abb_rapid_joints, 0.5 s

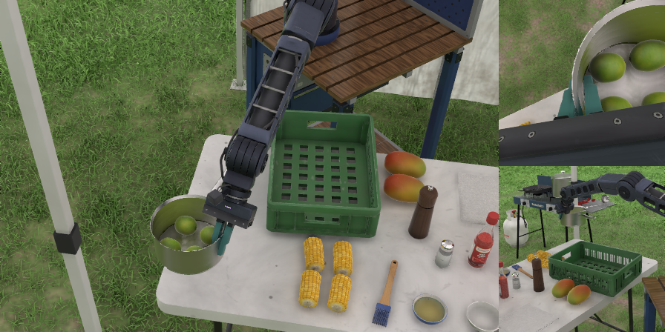R joints -49 67 -23 42 14 38 6, 1010 635 203, 53 25 -81, 51 -86 7, 9. Camera 1532 1478 1408, -42 -59 -69, -82 58 1
MoveAbsJ [-49.0,66.9,-22.7,42.5,14.0,37.8,5.7], vmax, fine, tool0;
g_MoveTo 8.8;

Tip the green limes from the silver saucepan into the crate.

MoveAbsJ [-54.8,64.9,-28.6,48.4,12.4,37.6,15.5], vmax, fine, tool0;
g_MoveTo 0.2;
